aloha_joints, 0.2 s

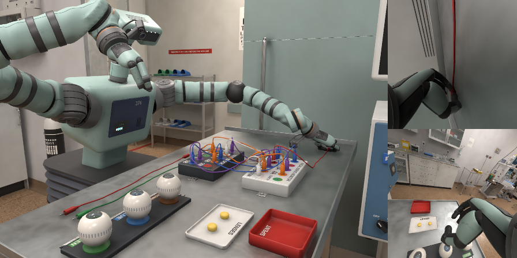R joints 123 104 -71 124 -124 103 -115, 477 -300 1136, 27 34 -90, 77 -64 -1, 11, tips 15 23 91, 15 56 92, 6 36 62. L joints 94 58 -94 61 60 -67 49, 735 442 862, 4 74 -67, -100 5 0, 1, tips 15 -30 89, 15 -50 90, 5 -37 56. Torso joints 154. Base. Camera 887 -785 1194, -52 83 -21, 85 53 0
[1.640, 1.005, -1.635, 1.057, 1.041, -1.164, 0.856, 0.01, 0.015, -0.030, 0.089, 0.015, -0.050, 0.090, 0.005, -0.037, 0.056, 2.154, 1.812, -1.240, 2.167, -2.157, 1.803, -2.003, 0.13, 0.015, 0.023, 0.091, 0.015, 0.056, 0.092, 0.006, 0.036, 0.062, 0.154, 0.000, 0.000, 0.000]

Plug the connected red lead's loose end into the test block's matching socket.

[1.643, 1.010, -1.634, 1.066, 1.043, -1.171, 0.858, 0.00, 0.016, -0.038, 0.085, 0.017, -0.041, 0.086, 0.005, -0.037, 0.054, 2.154, 1.812, -1.239, 2.167, -2.157, 1.803, -2.003, 0.13, 0.015, 0.023, 0.091, 0.015, 0.056, 0.092, 0.006, 0.036, 0.062, 0.154, 0.000, 0.000, 0.000]
